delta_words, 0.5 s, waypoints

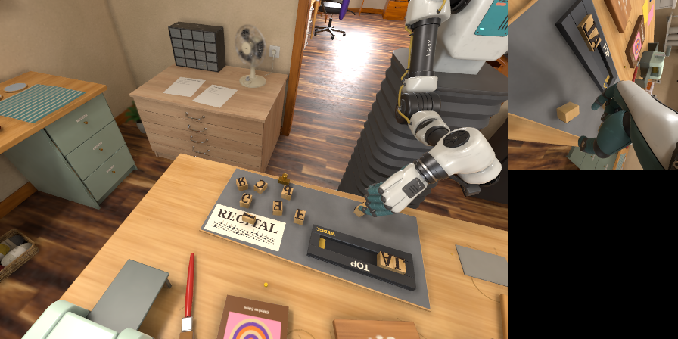R 308 483 387, -39 74 54, -55 28 -79, 32, tips 15 14 124, 15 79 125, 7 43 74, -10 39 65, -22 39 59. Base. Camera 559, 2 70 71, 100 -2 0

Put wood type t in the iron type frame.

R left 1 up 1 away 2 tipnear 8 ccw 35 tipright 6 open 1t500500500i500501500m500500500r500501500l501500501 B500500500
